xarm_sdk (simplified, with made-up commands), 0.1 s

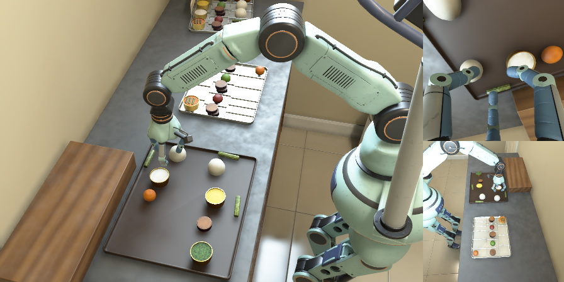R 554 193 76, -1 -1 -100, 67 74 -1, 53, tips 0 -34 146, 29 17 146, -30 17 146. Base. Camera 55 933 1067, 29 -62 -73, -91 -42 -1
arm.set_servo_cartesian([554.0, 192.6, 76.2, -179.5, 0.0, 137.6])
arm.set_gripper_position(315)
arm.move_thumb(0.0, -34.5, 146.2)
arm.move_index(29.4, 16.9, 146.3)
arm.move_middle(-30.0, 17.2, 146.3)
base.move(0.0, 0.0, 0.0)

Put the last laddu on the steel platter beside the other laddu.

arm.set_servo_cartesian([553.9, 247.6, 75.2, -179.5, 0.0, 134.1])
arm.set_gripper_position(317)
arm.move_thumb(0.0, -35.1, 146.1)
arm.move_index(29.5, 16.6, 146.3)
arm.move_middle(-30.3, 17.3, 146.2)
base.move(-0.1, 0.0, 0.0)
